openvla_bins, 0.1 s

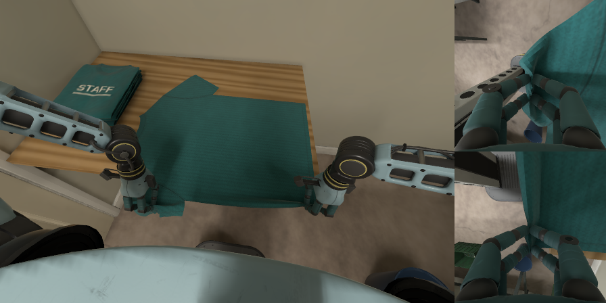R 257 158 532, -2 67 75, 12 -74 66, 0, tips 19 -9 129, 19 7 128, -19 8 128, -19 -9 129. L -241 157 530, -5 79 61, 12 -61 79, 0, tips 19 9 129, 19 -7 129, -19 -8 129, -19 8 129. Base. Head 8 58. Camera 1366, 0 -53 -85

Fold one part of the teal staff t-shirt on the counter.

128 127 128 128 128 128 0 128 128 128 128 128 128 128 128 128 128 128 128 128 127 127 128 128 128 0 128 128 128 128 128 128 128 128 128 128 128 128 128 128 128 128 128
